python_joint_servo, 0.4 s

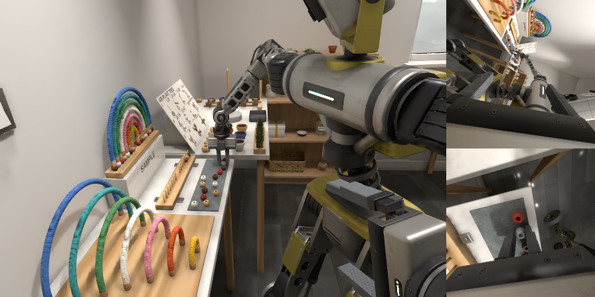R joints 78 115 -128 99 -92 41 -79, 112 -572 20, 0 0 -100, -88 48 0, 21. L joints 118 108 -124 125 -25 76 -172, 249 233 329, -9 -96 -25, 6 -26 96, 110. Torso joints 440. Base. Camera 488 456 587, -31 -85 -42, -93 37 -5
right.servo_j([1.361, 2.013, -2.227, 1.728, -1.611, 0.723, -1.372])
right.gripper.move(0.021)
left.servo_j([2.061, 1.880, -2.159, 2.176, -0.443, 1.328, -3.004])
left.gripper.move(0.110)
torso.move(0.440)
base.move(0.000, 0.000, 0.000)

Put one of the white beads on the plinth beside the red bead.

right.servo_j([1.329, 2.062, -2.140, 1.773, -1.611, 0.783, -1.380])
right.gripper.move(0.014)
left.servo_j([2.061, 1.881, -2.159, 2.176, -0.443, 1.329, -3.004])
